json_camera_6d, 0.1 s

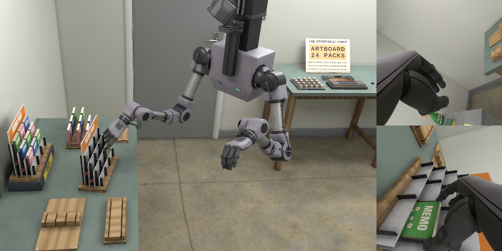R -416 93 1923, -70 62 35, -9 41 -91, 48, tips 14 3 124, 24 87 125, 5 45 65, -12 43 57, -28 39 52. L 162 167 1530, -27 96 -8, 71 25 66, 14, tips 15 -32 124, 22 -62 125, 5 -61 125, -12 -62 122, -31 -63 110. Base. Camera 1189, 6 -87 -50
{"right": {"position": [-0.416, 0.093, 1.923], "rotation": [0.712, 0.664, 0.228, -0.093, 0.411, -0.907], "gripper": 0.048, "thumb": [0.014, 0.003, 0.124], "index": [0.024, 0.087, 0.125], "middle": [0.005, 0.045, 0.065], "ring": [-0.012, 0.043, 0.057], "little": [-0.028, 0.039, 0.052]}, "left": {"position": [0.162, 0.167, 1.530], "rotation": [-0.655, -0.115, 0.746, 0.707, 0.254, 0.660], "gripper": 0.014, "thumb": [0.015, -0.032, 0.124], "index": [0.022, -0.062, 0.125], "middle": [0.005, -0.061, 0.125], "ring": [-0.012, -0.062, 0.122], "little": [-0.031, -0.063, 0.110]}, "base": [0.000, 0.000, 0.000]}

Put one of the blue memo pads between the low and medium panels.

{"right": {"position": [-0.416, 0.093, 1.923], "rotation": [0.712, 0.664, 0.228, -0.093, 0.411, -0.907], "gripper": 0.048, "thumb": [0.014, 0.003, 0.124], "index": [0.024, 0.087, 0.126], "middle": [0.005, 0.045, 0.065], "ring": [-0.012, 0.043, 0.057], "little": [-0.028, 0.039, 0.052]}, "left": {"position": [0.162, 0.166, 1.530], "rotation": [-0.655, -0.115, 0.746, 0.707, 0.254, 0.660], "gripper": 0.015, "thumb": [0.015, -0.032, 0.124], "index": [0.022, -0.063, 0.125], "middle": [0.005, -0.061, 0.125], "ring": [-0.012, -0.062, 0.122], "little": [-0.031, -0.062, 0.109]}, "base": [0.000, 0.000, 0.000]}
